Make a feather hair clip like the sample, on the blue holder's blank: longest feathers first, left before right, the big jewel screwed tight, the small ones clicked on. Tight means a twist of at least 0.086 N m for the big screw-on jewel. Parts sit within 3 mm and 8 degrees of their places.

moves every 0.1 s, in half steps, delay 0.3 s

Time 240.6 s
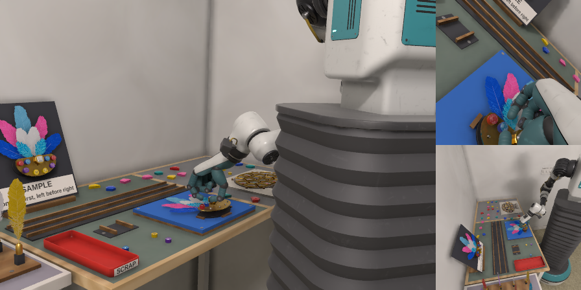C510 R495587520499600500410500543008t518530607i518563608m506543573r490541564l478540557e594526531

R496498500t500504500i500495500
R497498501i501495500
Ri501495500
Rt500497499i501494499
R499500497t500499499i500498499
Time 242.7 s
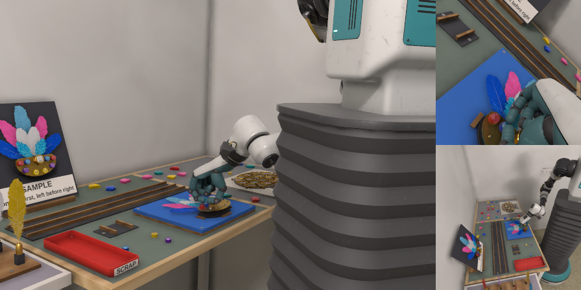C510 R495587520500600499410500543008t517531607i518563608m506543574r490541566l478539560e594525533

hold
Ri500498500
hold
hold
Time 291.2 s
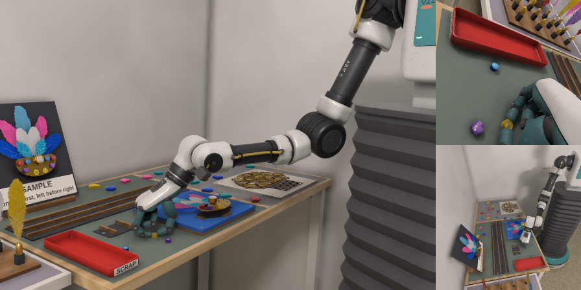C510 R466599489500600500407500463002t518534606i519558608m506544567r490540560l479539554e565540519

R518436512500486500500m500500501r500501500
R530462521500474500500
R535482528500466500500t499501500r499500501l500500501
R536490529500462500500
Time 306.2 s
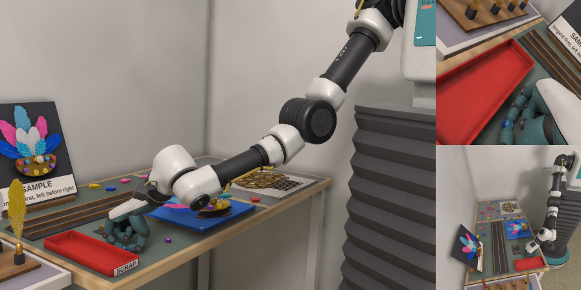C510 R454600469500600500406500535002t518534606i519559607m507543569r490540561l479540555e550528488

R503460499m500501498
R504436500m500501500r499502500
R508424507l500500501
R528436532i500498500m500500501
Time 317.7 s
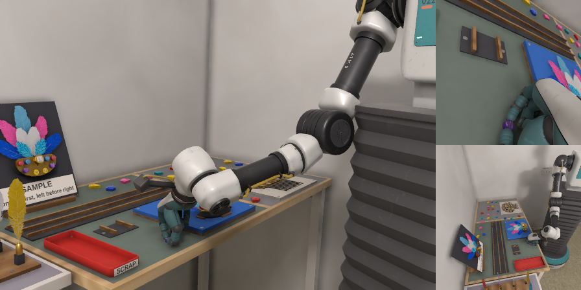C510 R476600483500600500459500591004t517532606i518559608m507543574r490540566l479539559e560534488

Rt500503499m500500497r500500497l501501498
Rm500500497l501501498
Rt500503499m500500497r500500497l501501498
R501494498m500500497r500501497l500500498
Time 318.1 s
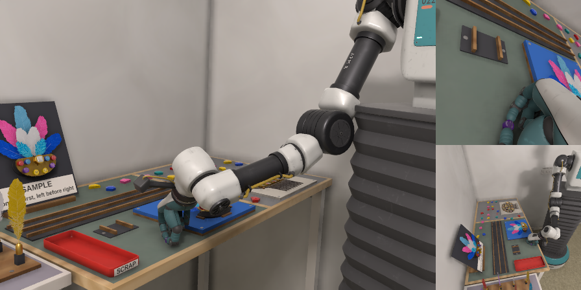C510 R476600483500600500459500591002t518533606i519558608m507543570r490540562l479540556e560534488

R503478499t500502499m500500497r500501498
R503458499m500501498r500501499l500500499
R504436502i500497498m500501500
R507424508t500501499l500500501
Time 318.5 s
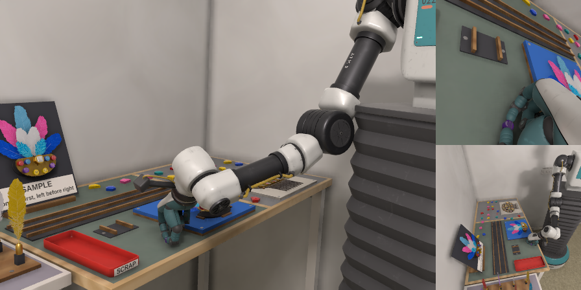C510 R476598482500600500459500591002t518534606i519558608m507544566r490541559l479540553e560534488

R526434535500504500500m500500501r500501501
R550460566500508500500
R565482586500508500500m500500501r500500501
R568492592500510500500
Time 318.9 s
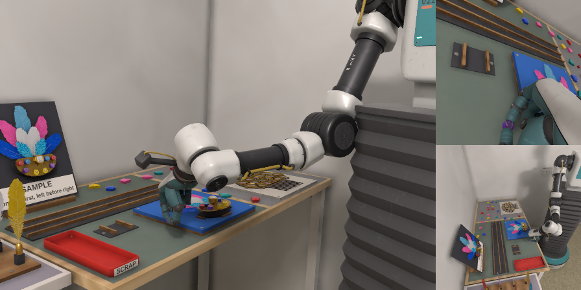C510 R478585485500600500460500592003t518534606i518558608m507544566r490541559l478541554e564536491

R567496590501510498500
R567498590503510499500
R565498589502510501500
R564498588500510500500m500500501l501500501
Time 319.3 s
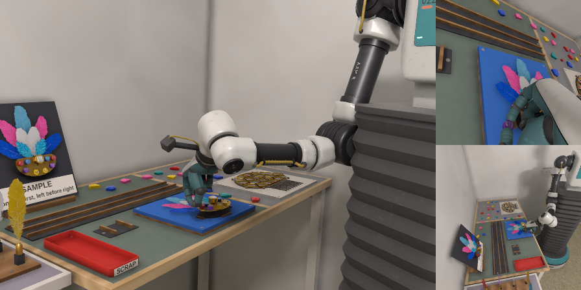C510 R491583504500600499466500594003t518534606i518558608m507544567r490541560l478540554e576543505

R556498577500510500500
R548498565501508498500
R537502550501506498500
R526506535
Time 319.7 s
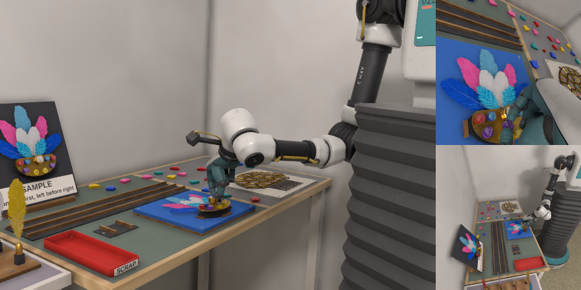C510 R504583522499600500472500596003t518534606i518558608m507544568r490541560l479540555e587544523

R515504515
R505500503
hold
hold
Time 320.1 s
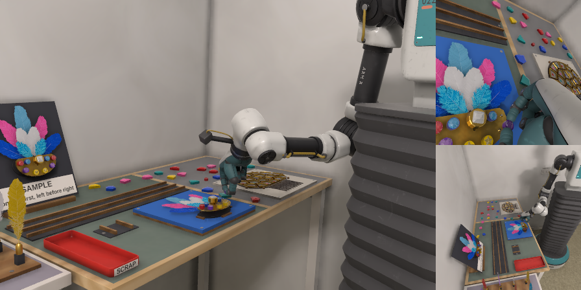C510 R510584530500600500475500597003t518534606i518558608m507544568r490541560l479540555e592543533

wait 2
R499498497
hold
R499498497
hold
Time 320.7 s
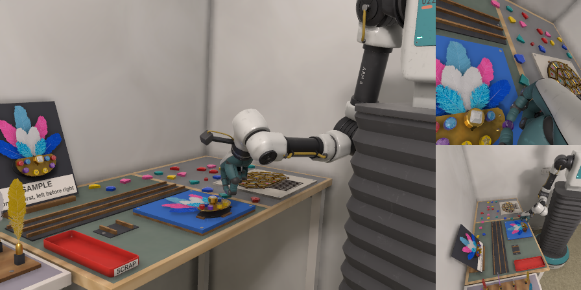C510 R509584530500600500475500597003t518534606i518558608m507544568r490541560l479540555e591543533

hold
R501506498500494500500
R501516498500490500500
R502520496500492500500
R502518496502496501500
R501514498
R498508499
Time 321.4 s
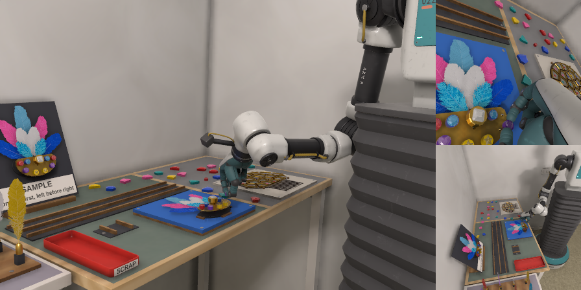C510 R509587530500600500471500596003t518534606i518558608m507544568r490541560l479540555e593543533

hold
R499500497
R501498498
hold
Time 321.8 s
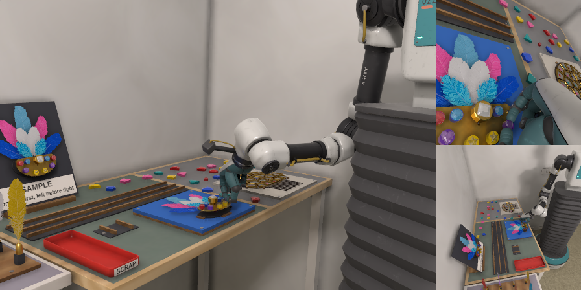C510 R509590530500600500470499595003t518534606i518558608m507544568r490541560l479540555e593543532

R501498498
Rt499500500i500499500
R501496498t499500500i500499500
Rt500498500i500502500
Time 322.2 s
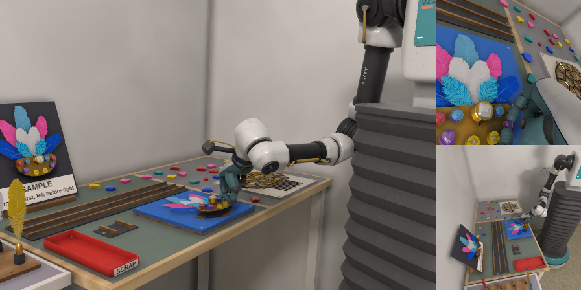C510 R509590530500600500470499595003t518534606i518558608m507544568r490541560l479540555e593543532

R501498498t501496501i500503499
R499494497
R499482497t500499500i499503500m500500501r500500501l500500501
R499476497m500500502r500500502
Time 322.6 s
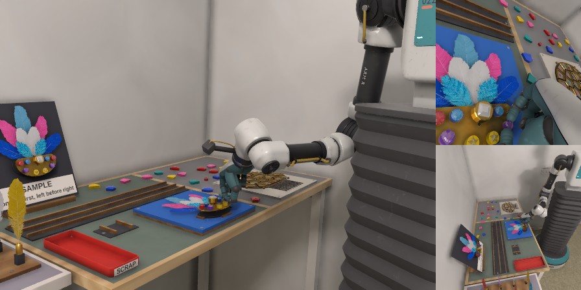C510 R510590530500600500470500595005t518532606i518560608m507544568r490541560l479540555e593543532

R501484498m500499504l500500502
Rm500499504r500500502
Rm500500503r500500502l500500502
Rm500500502
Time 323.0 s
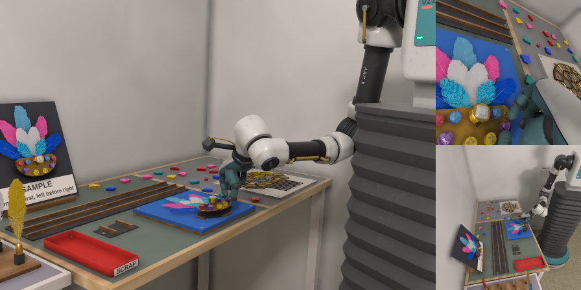C510 R509587530499600500470500595008t518530606i518563608m507544569r490541561l479540556e593543533

Rt500505500i501495500r500499503l500499502
hold
R500498500i501495500
R502496501i500495500
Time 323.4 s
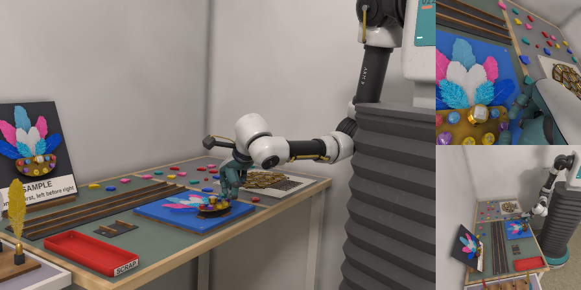C510 R510587530500600500470499595006t518531606i518562608m507543573r490541564l478540558e593543533

Rt499501500i500495500
Rt499502500i500495500
R501498498t500503500i501496500m499500501
R501500498t500503500
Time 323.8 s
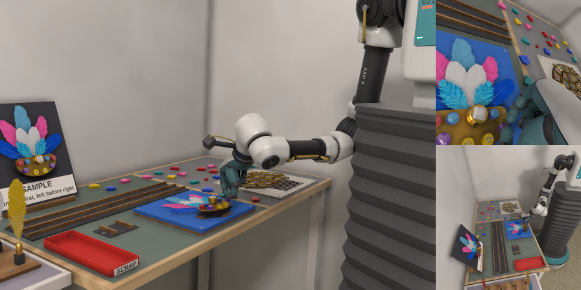C510 R510587530500600500470500595000t518536606i519555608m507543574r490540566l478539559e593543533

R501504498t500504500i500498500
R501506498t500504500
R501508498500502500500t500502500
R501506498500516500500t501502498i501496498m500500499r500500499
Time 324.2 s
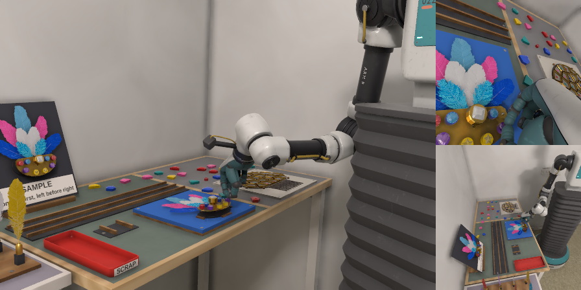C510 R510587530500600500470499595000t517539607i519552608m506543574r490540566l478539559e593543533

R502506496498528499500t501503498i501496498m500500497r500500498l501500498
R500512496498524499500t501505497i501494497r500500497
R502516496t501506497i501494497m500500497r500500497l501500497
R504522497m500500497r500500497
